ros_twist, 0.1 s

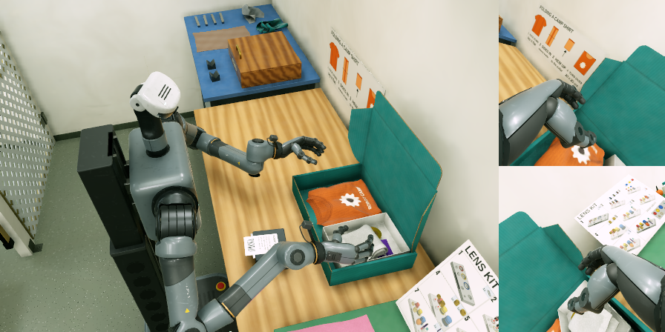R 571 -274 209, 74 62 -28, 64 -77 0, 60, tips 16 8 124, 27 85 125, 6 85 124, -16 85 121. L 582 94 210, 72 -63 -28, -66 -76 1, 60, tips 17 -8 123, 27 -85 125, 6 -85 124, -16 -85 121. Base. Camera 150 -935 1214, 12 71 -69, 97 -23 -6

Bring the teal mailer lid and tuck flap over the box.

right_twist: {linear: {x: -0.001, y: 0.000, z: 0.024}, angular: {x: 0.00, y: 0.00, z: 0.00}}
right_gripper: {position: 0.060}
right_thumb: {thumb_x: 0.000, thumb_y: 0.000, thumb_z: 0.000}
right_index: {index_x: 0.000, index_y: 0.000, index_z: 0.000}
right_middle: {middle_x: 0.000, middle_y: 0.000, middle_z: 0.000}
right_ring: {ring_x: 0.000, ring_y: 0.000, ring_z: 0.000}
left_twist: {linear: {x: 0.001, y: 0.000, z: 0.023}, angular: {x: 0.00, y: 0.00, z: 0.00}}
left_gripper: {position: 0.060}
left_thumb: {thumb_x: 0.000, thumb_y: 0.000, thumb_z: 0.000}
left_index: {index_x: 0.000, index_y: 0.000, index_z: 0.000}
left_middle: {middle_x: 0.000, middle_y: 0.000, middle_z: 0.000}
left_ring: {ring_x: 0.000, ring_y: 0.000, ring_z: 0.000}
cmd_vel: {linear: {x: 0.000, y: 0.000}, angular: {z: 0.00}}
